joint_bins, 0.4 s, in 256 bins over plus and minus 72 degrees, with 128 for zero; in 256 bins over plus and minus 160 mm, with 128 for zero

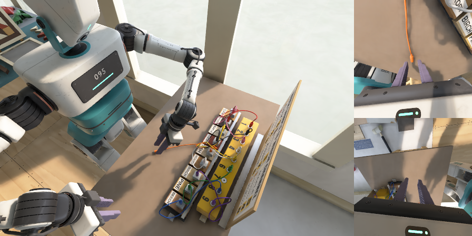R joints 99 76 -90 116 105 -85 -35, 400 -297 171, 7 25 -96, -97 26 0, 33. L joints 70 28 -83 99 99 -77 -66, 348 -4 42, -34 -37 -86, 73 -68 0, 34. Torso joints 341. Base. Camera 655 -271 788, -35 49 -80, 84 53 -4

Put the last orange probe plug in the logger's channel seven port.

128 128 128 128 128 128 128 66 124 127 126 124 125 130 124 67 128 128 128 128
